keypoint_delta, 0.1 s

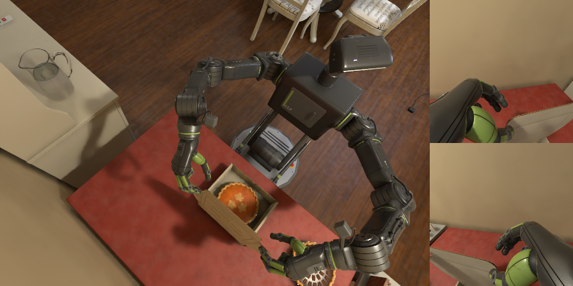R 27 656 168, 54 70 -47, -66 1 -75, 31, tips 15 24 124, 24 70 125, 6 70 125, -10 40 66, -21 39 59. L 211 661 8, -53 71 46, 65 0 76, 31, tips 15 -24 125, 24 -70 125, 6 -70 125, -10 -40 66, -21 -39 60. Base. Camera 1005, 9 91 41, 100 -10 0

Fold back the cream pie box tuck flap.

R503505497497499497503499504t500502500i500498500m500497500r500500499l500500499 L496504503498500498504500504t500497500i500502500m500502500r500500500l501500499 B500500500
